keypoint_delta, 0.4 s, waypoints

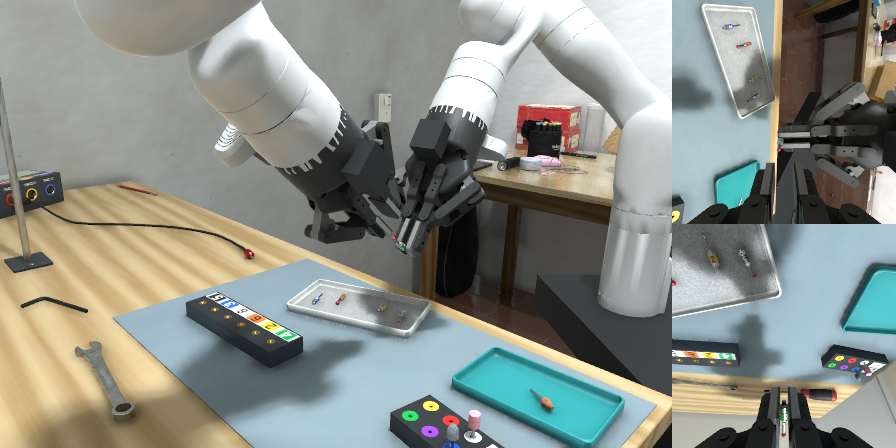R 90 190 587, -39 80 -46, 77 1 -64, 6. L 43 148 522, 49 64 59, 45 -76 46, 15. Camera 333, 0 29 96, 100 0 0

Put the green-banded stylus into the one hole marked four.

R507500499498491488489491495 L504504502497500503500500501
